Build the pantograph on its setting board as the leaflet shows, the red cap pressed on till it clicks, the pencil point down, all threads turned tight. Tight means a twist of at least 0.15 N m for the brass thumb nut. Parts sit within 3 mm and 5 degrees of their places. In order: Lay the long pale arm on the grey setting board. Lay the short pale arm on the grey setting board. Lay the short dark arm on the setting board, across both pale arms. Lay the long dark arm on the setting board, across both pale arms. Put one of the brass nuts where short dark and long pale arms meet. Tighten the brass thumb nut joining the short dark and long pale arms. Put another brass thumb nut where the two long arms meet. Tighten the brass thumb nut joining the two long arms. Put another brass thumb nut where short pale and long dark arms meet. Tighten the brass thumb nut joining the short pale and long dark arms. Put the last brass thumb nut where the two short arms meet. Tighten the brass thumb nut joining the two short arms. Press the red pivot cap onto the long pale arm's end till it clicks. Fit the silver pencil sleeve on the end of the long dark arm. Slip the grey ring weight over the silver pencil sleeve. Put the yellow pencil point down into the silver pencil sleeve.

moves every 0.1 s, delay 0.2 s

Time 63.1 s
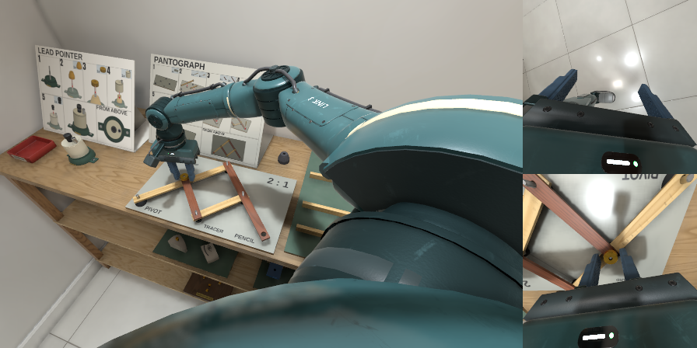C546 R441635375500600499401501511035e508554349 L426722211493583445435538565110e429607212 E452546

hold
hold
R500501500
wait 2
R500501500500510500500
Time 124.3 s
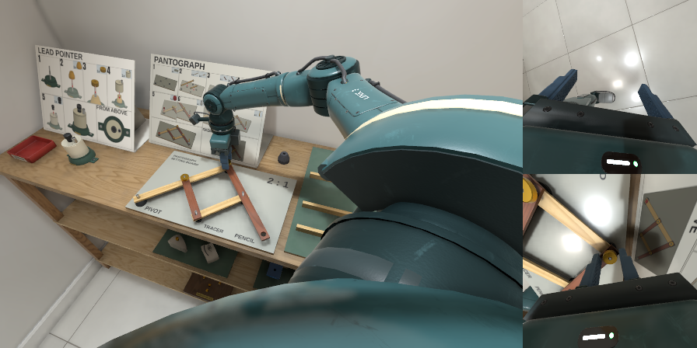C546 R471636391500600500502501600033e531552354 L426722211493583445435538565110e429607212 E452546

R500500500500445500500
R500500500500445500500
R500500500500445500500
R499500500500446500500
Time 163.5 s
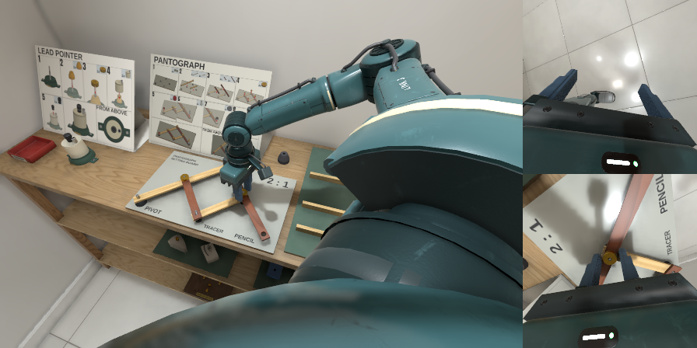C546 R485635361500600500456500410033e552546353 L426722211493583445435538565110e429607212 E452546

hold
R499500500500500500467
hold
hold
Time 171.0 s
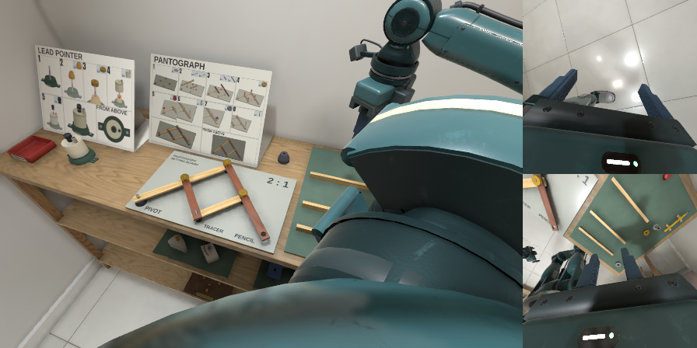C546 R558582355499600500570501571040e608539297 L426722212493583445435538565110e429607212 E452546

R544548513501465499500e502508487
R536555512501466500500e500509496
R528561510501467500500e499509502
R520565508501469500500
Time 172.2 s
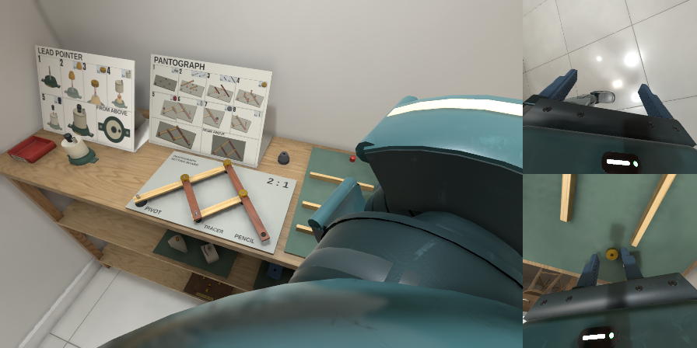C546 R587637363500600500473500596040e607549298 L426722211493583445434538565110e429608212 E452546

R500500500
R502503501500500499500
R505508503500500498500
R505511504
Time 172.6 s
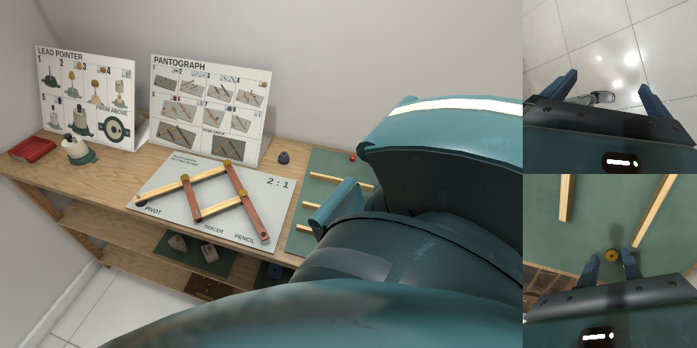C546 R587638363500600500472500596040e607549299 L426722211493583445435538565110e430608212 E452546

R503512503
R501510501
R500505500501500500500
hold
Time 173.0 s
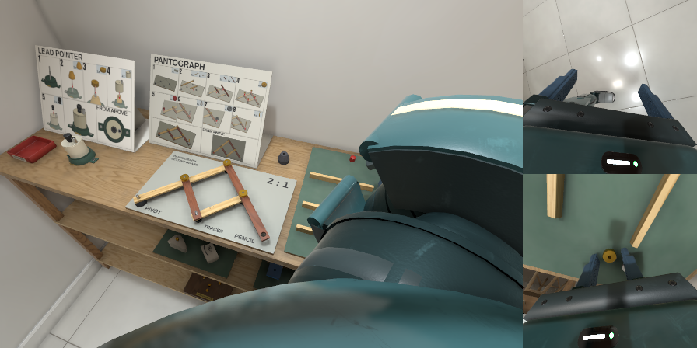C546 R588643364501600500472500596040e606550301 L426722211493583445435538565110e429608212 E452546

hold
R500500500500500500460
hold
hold
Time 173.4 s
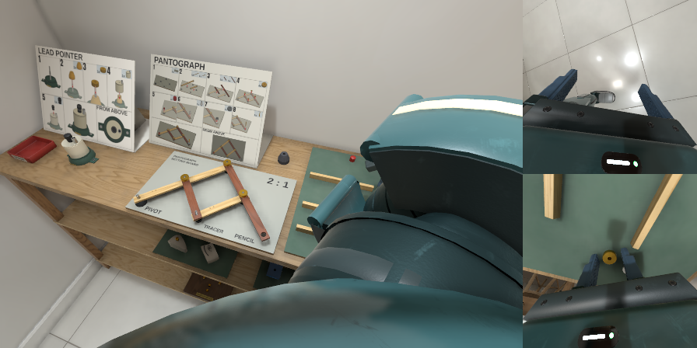C546 R588643364501600501472499596034e606550301 L426722211493583445435538565110e430608212 E452546

hold
hold
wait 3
R498490501500499500500
R496479501e503495493
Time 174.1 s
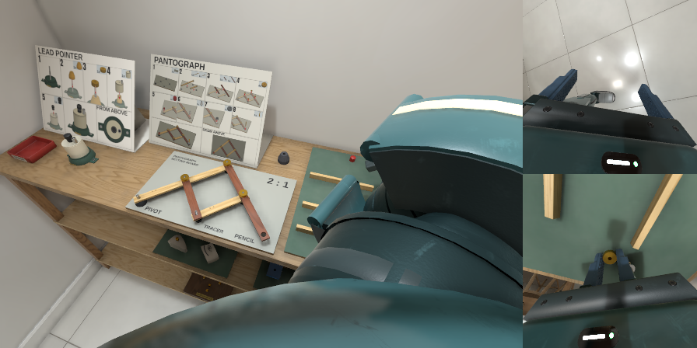C546 R588643364501600501472499596024e606550301 L426722211493583445435538565110e429608212 E452546

R494471500500498500500e503494493
R491468501500497500500e503492494
R480471503500493500500e500492503
R466478505499489500500e497496512
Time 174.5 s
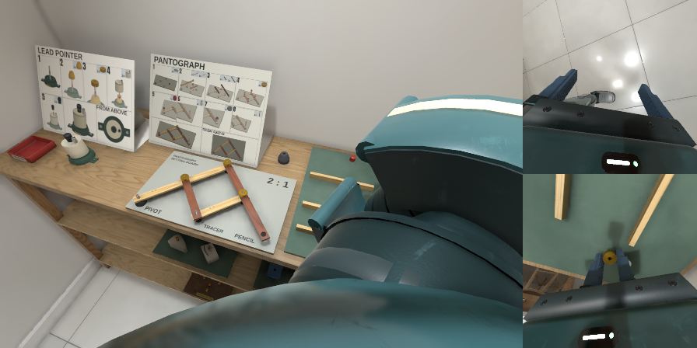C546 R586634364501600501470499595024e607547298 L426722211493583445435538565110e429608212 E452546

R452483507499484500500
R443486508500480500500
R438487507500478500500
R437488506500478500500e483498537
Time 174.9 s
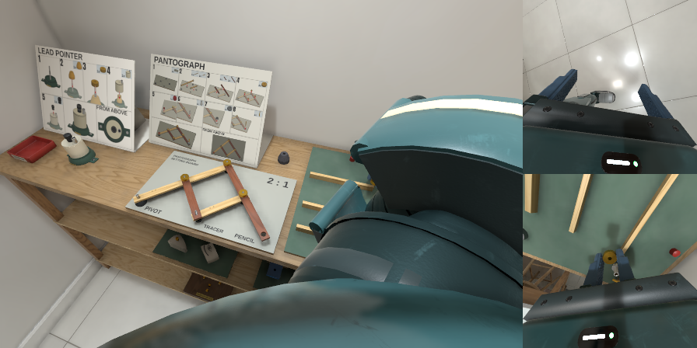C546 R570625366501600501454500589024e605545306 L426722211493583445435538565110e429607212 E452546

R437489505500477501500e479499539
R437490505500477501500e475496541
R437492503500476500500
R435492502500475500500
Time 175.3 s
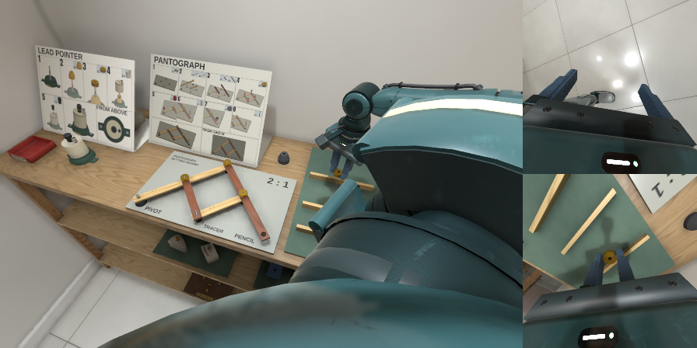C546 R544620369501600501427500569024e596543322 L426722211493583445435538565110e429607211 E452546

R436493500500475501500
R435493499500475501500
R437494497500474500500
R437495495500473500500e449490531
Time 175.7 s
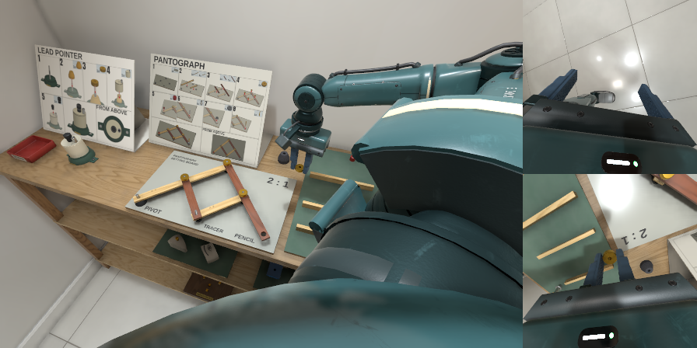C546 R517617369500600501408500539024e580539340 L426722211493583445435538565110e428607211 E452546

R436496492500472501500e446488527
R437497490500471501500
R438499486500470500500
R440502481500469500500
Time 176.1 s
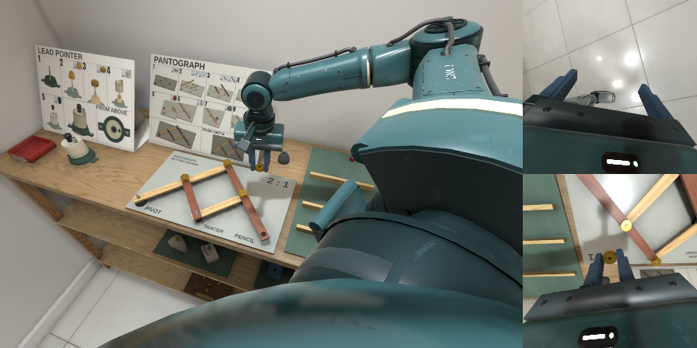C546 R490616366500600501400500500024e557535352 L426722211493583445435538565110e429607212 E452546

R443506473500468501500
R449510468500468501500e448501504
R463516466500472500500
R477522469500478500500
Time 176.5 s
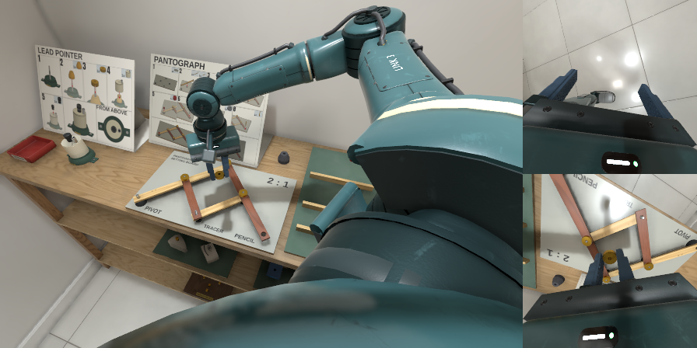C546 R465617356500600500410500456024e534536355 L426722211493583445435538565110e429607212 E452546

R491524481500488501500
R498520493500495501500
R501511499
R500504500
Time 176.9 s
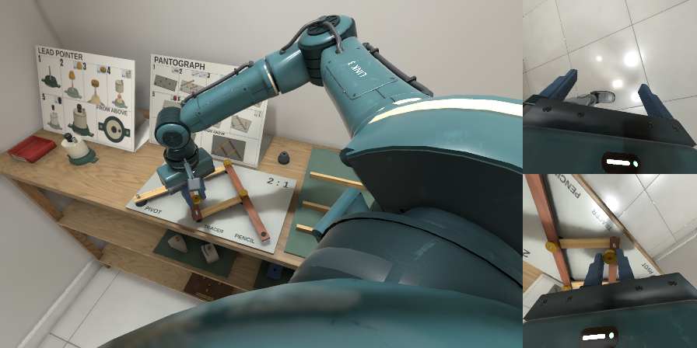C546 R457625346500600500425500434024e525539355 L426722211493583445434538565110e429608212 E452546

hold
hold
R497503499
R493506497
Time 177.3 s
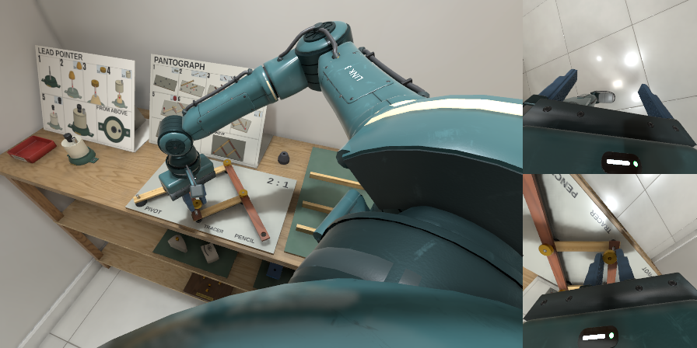C546 R457628345500600500425500434024e525540355 L426722211493583445435538565110e429608212 E452546

R494508497
R497508499
R500506501
hold
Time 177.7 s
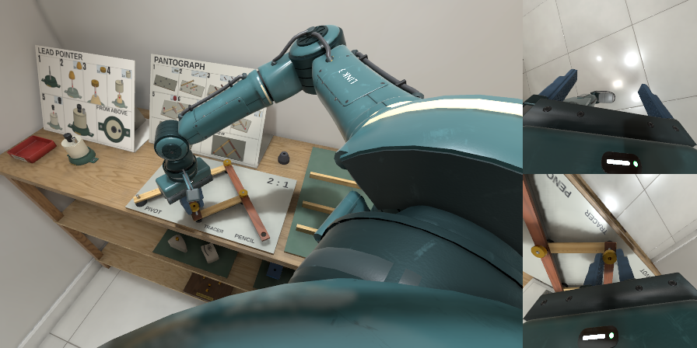C546 R455630344500600500425500434024e522541355 L426722211493583445435538565110e429608212 E452546

hold
hold
R500502499
R500505499
R500509499
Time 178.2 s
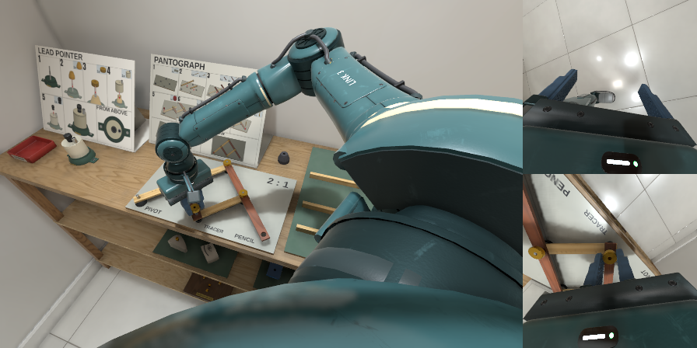C546 R455632345500600500425500434024e522542355 L426722211493583445435538565110e429608212 E452546

R500509500
R501506500
hold
hold
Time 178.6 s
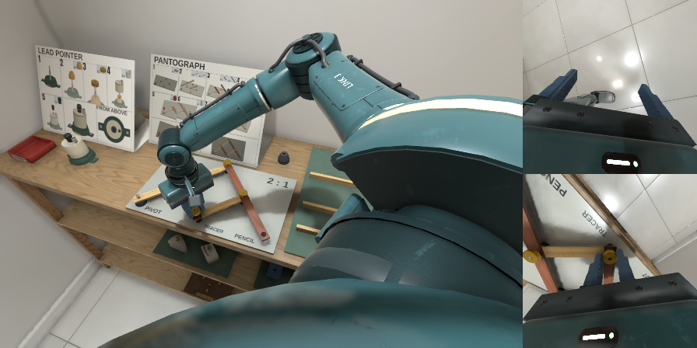C546 R455635344499600500425500434024e521544354 L426722211493583445435538565110e429608212 E452546

R500501500500511500500e498498500
R500501500500523500500
R500501500500536500500
R500501500500546500500
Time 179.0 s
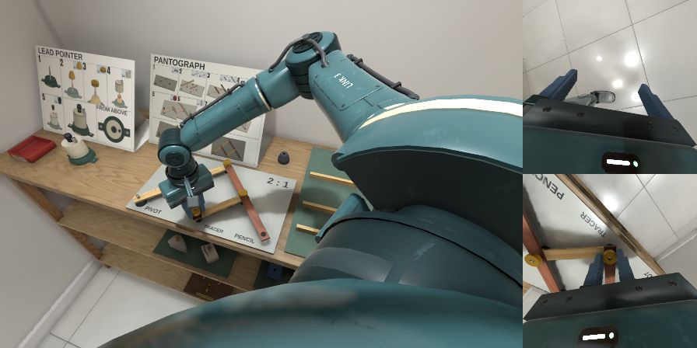C546 R455635345499600500416500446024e521543354 L426722212493583445435538565110e429607212 E452546

R500501500500552500500e500500500
R500501500500555499500
R500501500500556499500
R500501500500555500500
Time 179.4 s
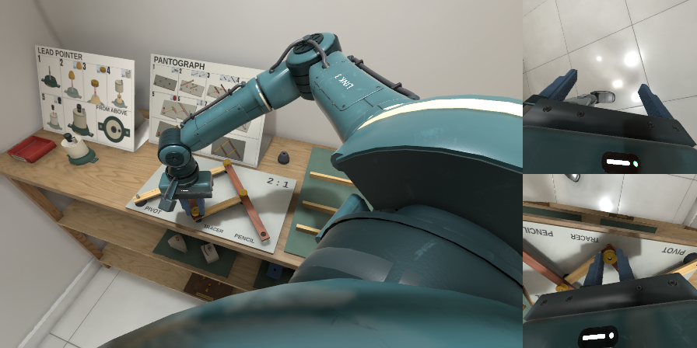C546 R455635345500600500401500514024e521544354 L426722212493583445435538565110e429607212 E452546

R500501500500556500500e500502500
R500501500500556499500
R500501500500556499500
R500501500500556500500
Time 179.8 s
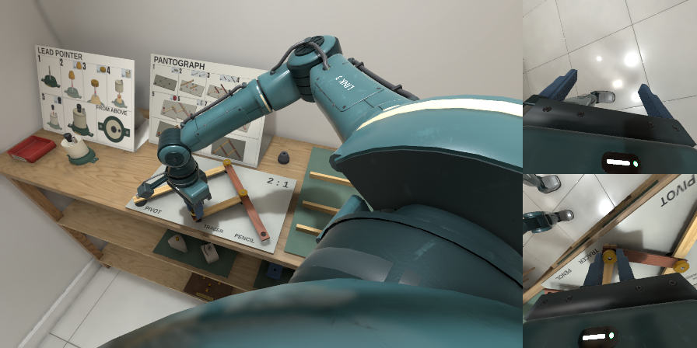C546 R455635345500600500441500580024e522545354 L426722212493583445435538565110e428607212 E452546

R500501500500556500500e501501500
R500501500500556500500
R500501500500556500500
R500500500500557500500
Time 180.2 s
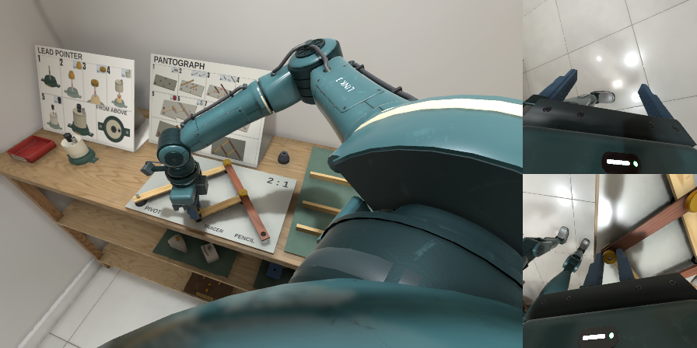C546 R455635345500600500515500599024e522546354 L426722211493583445435538565110e429607212 E452546

R500500500500555500500e501501500
R500500500500555500500
R500500500500555499500
R500500500500556500500
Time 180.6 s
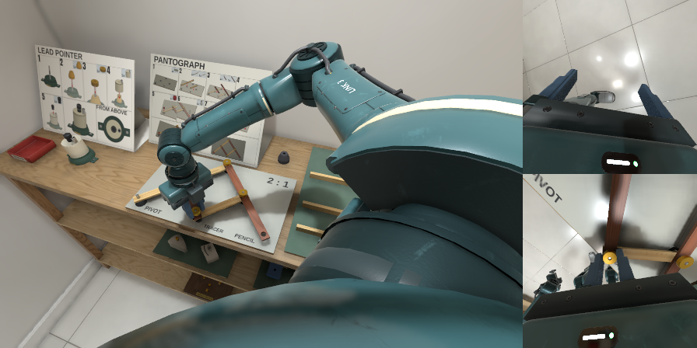C546 R455635345500600500582500558024e523547354 L426722211493583445435538565110e429607212 E452546

R500500500500552500500e500501500
R500500500500547499500
R500500500501536499500
R500500500501526499500
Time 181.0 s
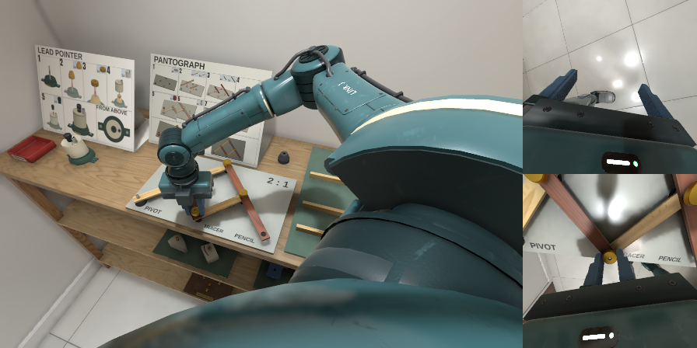C546 R455635344500600500600500495024e524548354 L426722211493583445435538565110e429607211 E452546

R500500500500514499500
hold
hold
R500500500500500500510
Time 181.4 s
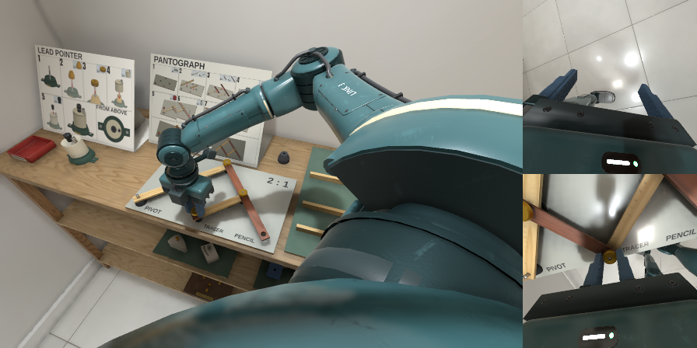C546 R455635345500600500593500463024e524549354 L426722211493583445435538565110e428607211 E452546

R500500500500500500509
hold
hold
R500500500500499500500
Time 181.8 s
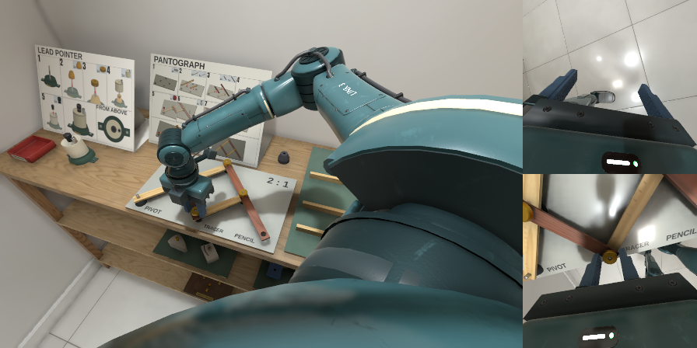C546 R455635345500600500593500463033e524549354 L426722211493583445435538565110e428607211 E452546

R500500500500490500500
R500500500500478500500
R500500500500464500500e497497500
R500500500499454500500
R500500500499448500500
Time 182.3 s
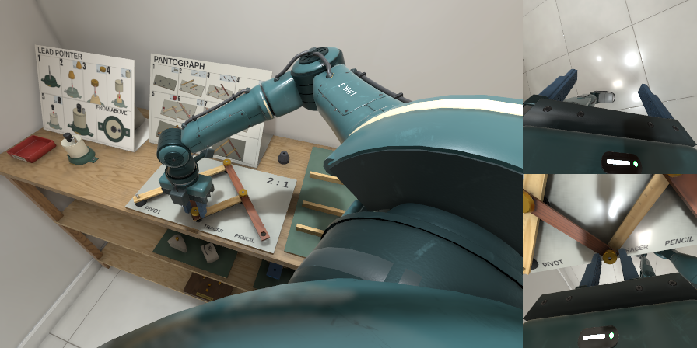C546 R455635345500600500597500477033e524549354 L426722211493583445435538565110e428607211 E452546

R500500500500446500500e497497500
R500500500500445500500
R500500500500445500500
R500500500500444500500e497497500
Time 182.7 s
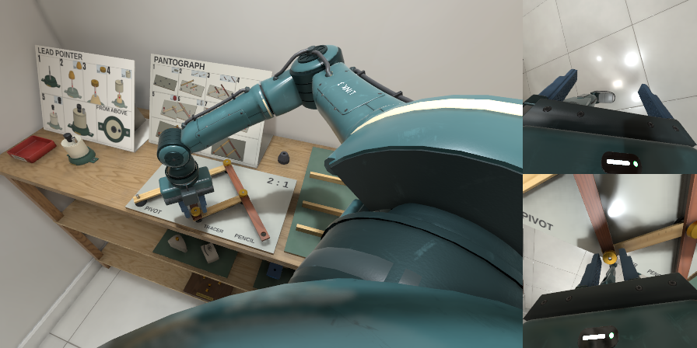C546 R455635344500600500584500554033e523547354 L426722211493583445435538565110e429607212 E452546

R500500500500444500500
R500500500499444500500
R501500500499444500500e498497500
R500500500500444500500
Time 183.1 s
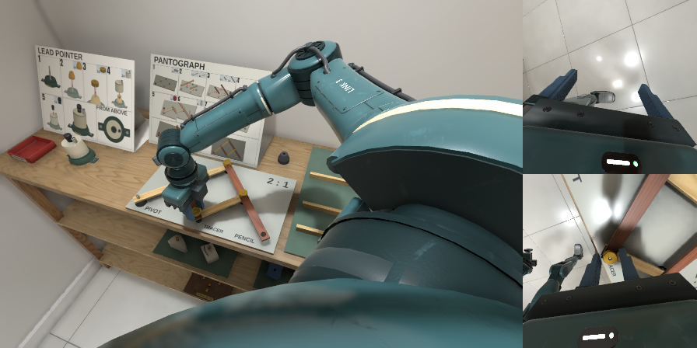C546 R455635344500600500519500598033e522547354 L426722211493583445434538565110e429608212 E452546

R500500500500444500500
R500500500500445500500e497498500
R500500500500444500500
R500500500500444501500
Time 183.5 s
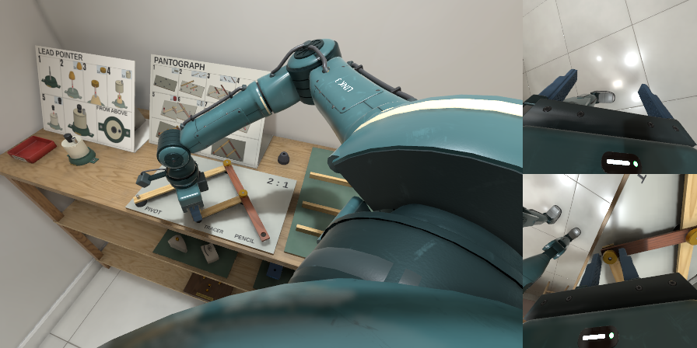C546 R455635344500600500443500582033e522546354 L426722211493583445434538565110e430608212 E452546

R500500500499444500500e498497500
R500500500499444500500
R499499500500445500500
R500500500500449500500e499497500
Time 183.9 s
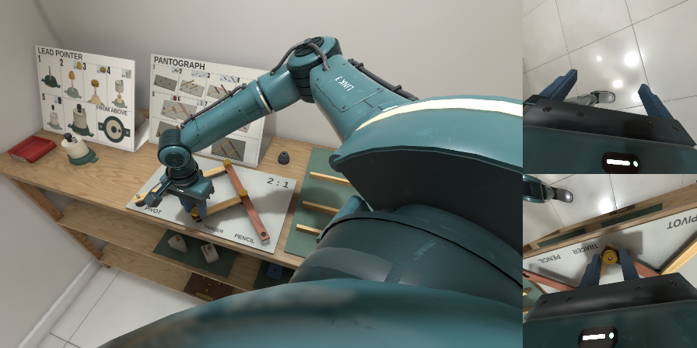C546 R455635344500600500401500517033e521544354 L426722211493583445435538565110e429608212 E452546

R500500500500453500500
R500500500500462500500
R500500500500473500500
R501500500500486500500
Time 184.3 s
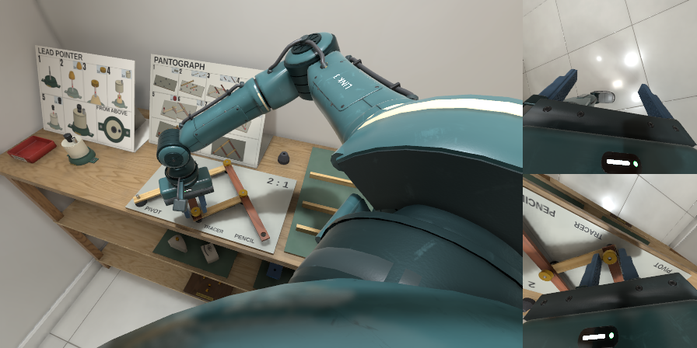C546 R455635344500600500411500455033e521544354 L426722211493583445434538565110e429608212 E452546

hold
R500500500
R500500500500500500467
hold
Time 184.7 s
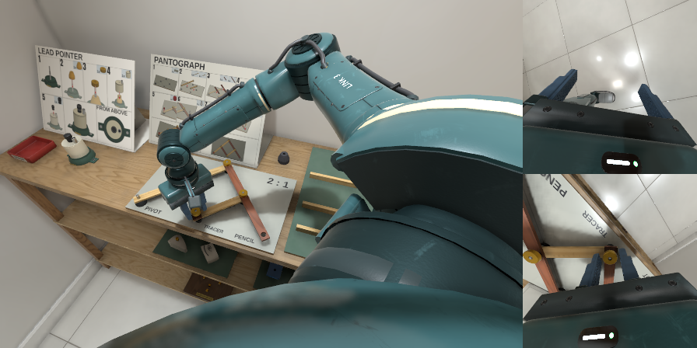C546 R455635344500600500425500434033e521544354 L426722211493583445434538565110e429608212 E452546

R500500500
hold
R500500500500502500500
R500500500500511500500e498498500
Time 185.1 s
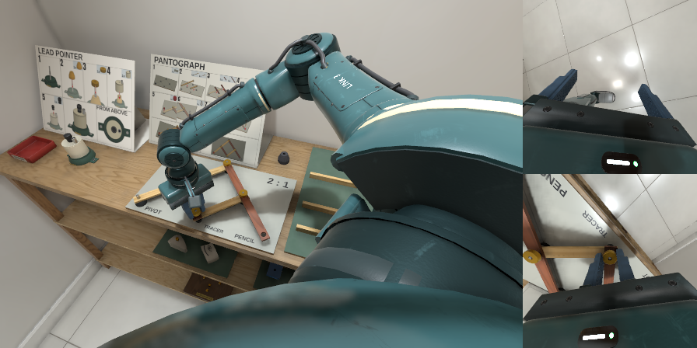C546 R455635344500600500425500434024e521544354 L426722211493583445435538565110e429608212 E452546

R500500500500522500500
R500500500500535500500
R500500500500545500500
R500500500500552500500e501501500
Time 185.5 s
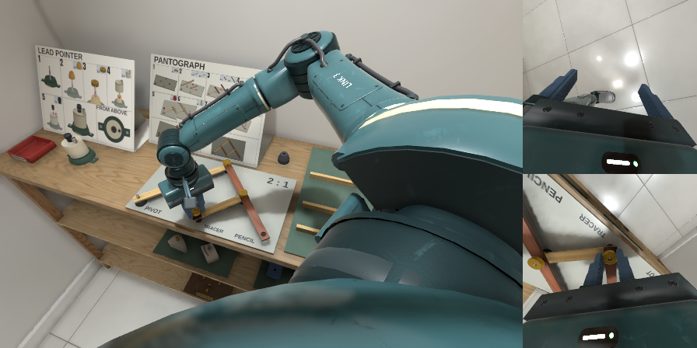C546 R455635344500600500413500451024e521544354 L426722212493583445435538565110e429607212 E452546

R500500500500555500500
R500500500501556500500
R500500500501556500500e500502500
R500500500500556500500
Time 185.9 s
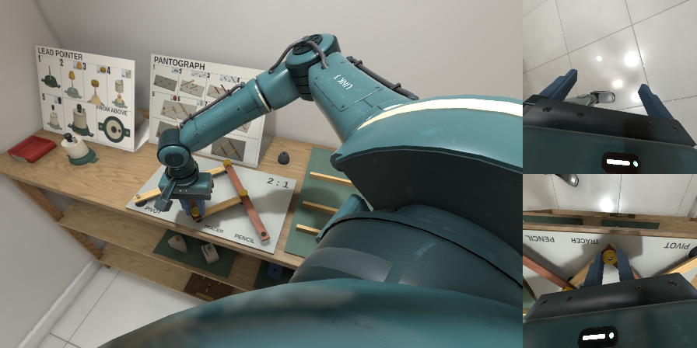C546 R455635344500600500403500523024e522545354 L426722211493583445434538565110e429608212 E452546

R500500500500556500500
R500500500500556500500e500501500
R500500500500556500500
R500500500500556500500
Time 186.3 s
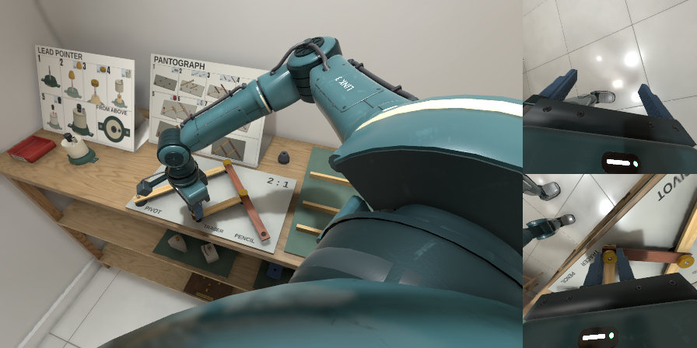C546 R455635344500600500449500586024e522545354 L426722211493583445435538565110e429607211 E452546

R500500500500555500500
R500500500500556499500e501500500
R500500500500556499500
R500500500501556499500
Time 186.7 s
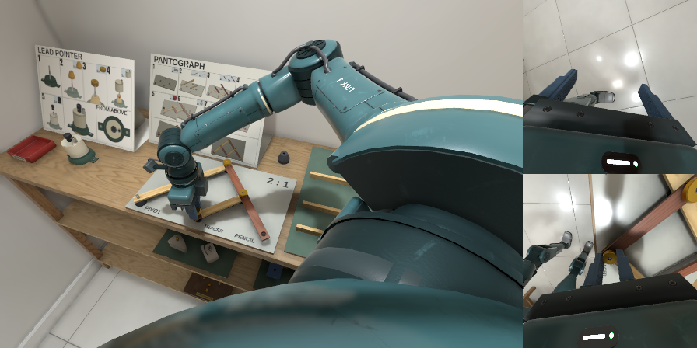C546 R455635344500600500526500597024e523547354 L426722211493583445435538565110e429607211 E452546

R500500500501555500500
R500500500501555500500e501502500
R500500499500556500500
R500500499500553499500
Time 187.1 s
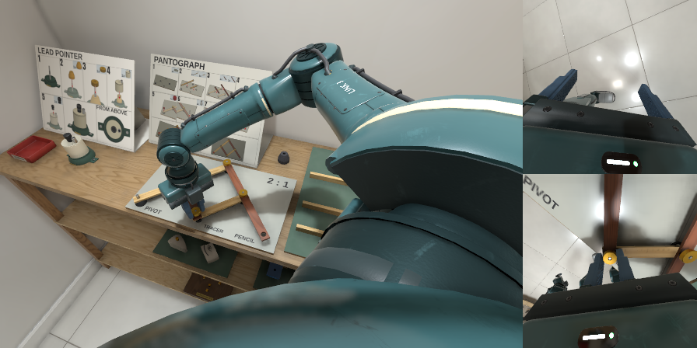C546 R455635345500600500587500549024e523548354 L426722211493583445435538565110e429607212 E452546

R500500499500547499500e501501500
R500500499500536500500
R500500499500526500500
R500500499500515500500
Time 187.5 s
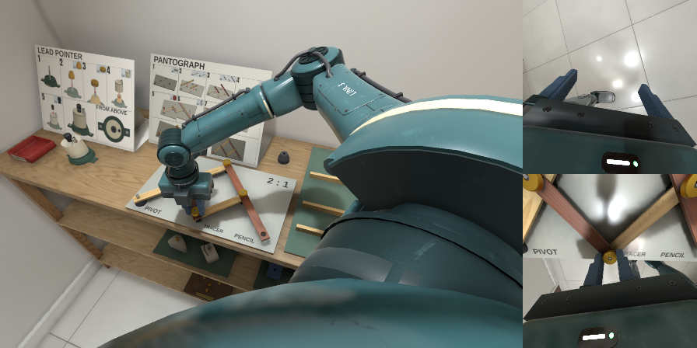C546 R455635345500600500598500481024e524548354 L426722211493583445435538565110e428607211 E452546

hold
hold
hold
R500500499500500500510
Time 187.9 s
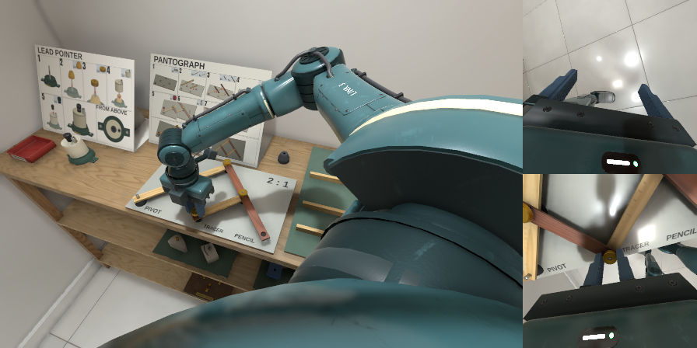C546 R455635345500600500593500463024e524549354 L426722211493583445435538565110e428607211 E452546

R500500499500500500509
hold
hold
R500500501500494500500
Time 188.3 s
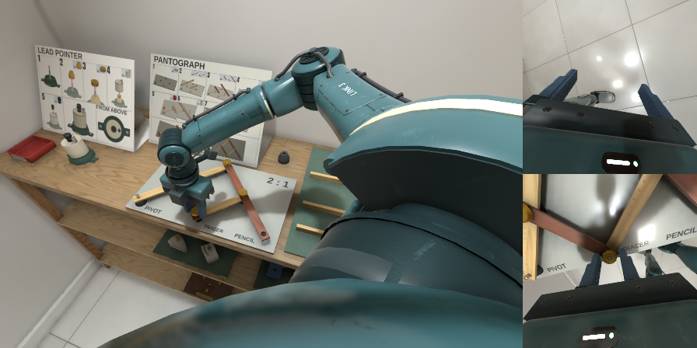C546 R455635344500600500593500462033e524549354 L426722211493583445435538565110e428607211 E452546

R500500501500484500500
R500500500500471500500
R500500500500459500500e497496500
R500500500500451500500
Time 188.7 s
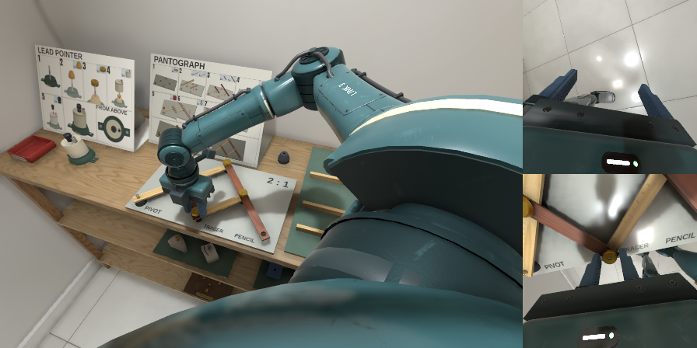C546 R455635345500600500597500477033e524549354 L426722211493583445435538565110e428607211 E452546

R500500500500446500500
R500500500500445500500e496498500
R500500500500444500500
R500500500500445500500
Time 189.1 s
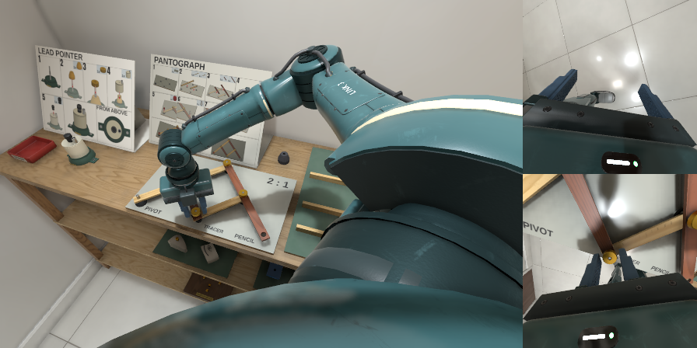C546 R455635344500600500593500537033e523548354 L426722211493583445434538565110e429608212 E452546

R500500500500445500500e497496500
R500500500500444500500
R500500501500444500500
R500500500500445500500e497497500
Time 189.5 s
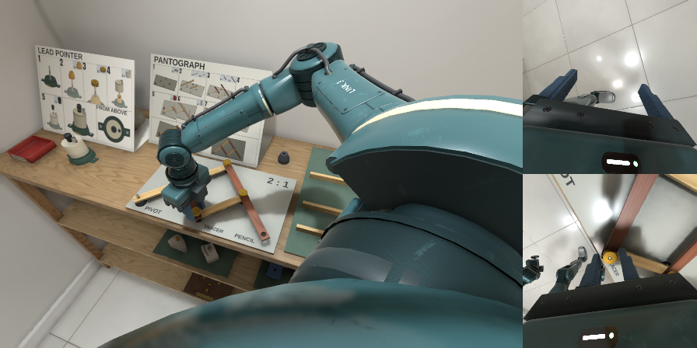C546 R455635344500600500539500592033e523547354 L426722211493583445435538565110e429607212 E452546

R500500500500444500500
R500499500500444500500
R501500500500445499500
R500500500500444500500e497496500
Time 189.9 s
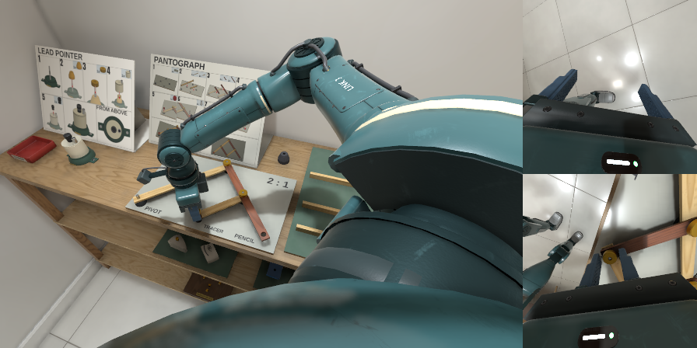C546 R455635344500600500452500588033e522546354 L426722211493583445435538565110e429608212 E452546

R500501500499444500500
R500500500499445500500
R500500500500445500500e498497500
R500500500500446500500
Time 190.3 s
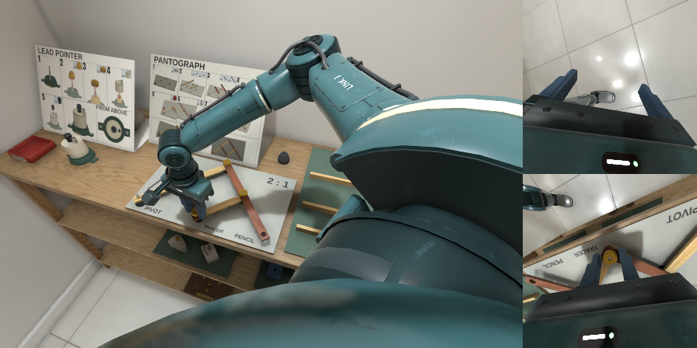C546 R455635344500600500404500527033e521545354 L426722211493583445435538565110e429607212 E452546

R499499500500449500500
R500500500500458500500
R500500500500468500500
R500500500500480500500e499497500
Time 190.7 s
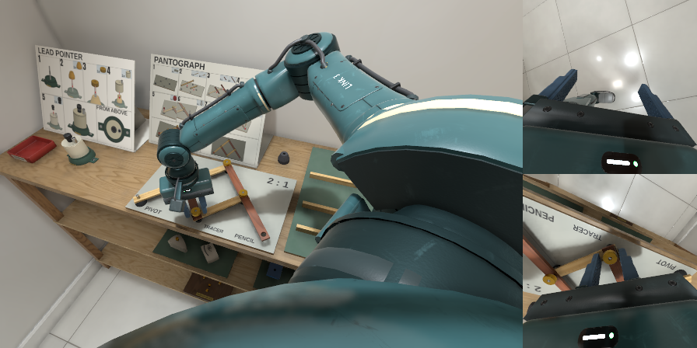C546 R455635344500600500411500454033e521544354 L426722211493583445435538565110e429608212 E452546

R500500500500491500500
hold
hold
R500500500500501500467
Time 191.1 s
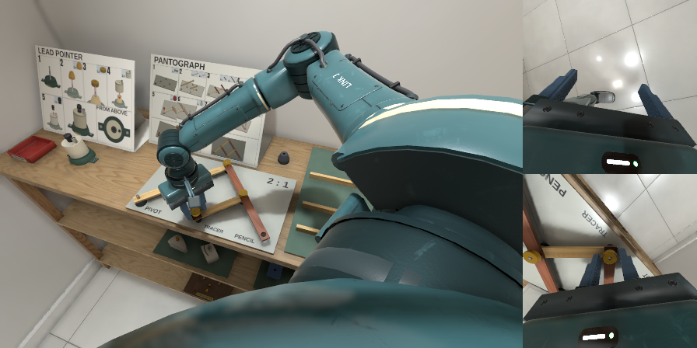C546 R455635344500600500425501434033e520543354 L426722211493583445434538565110e429608212 E452546

hold
hold
hold
hold
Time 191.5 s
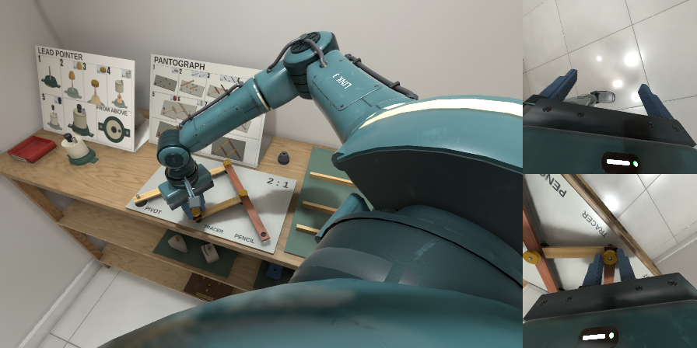C546 R455635344500600500425501434024e520543354 L426722211493583445435538565110e429608212 E452546

hold
R500500500500505500500
R500500500500515500500
R500500500500529500500
R500500500500541500500
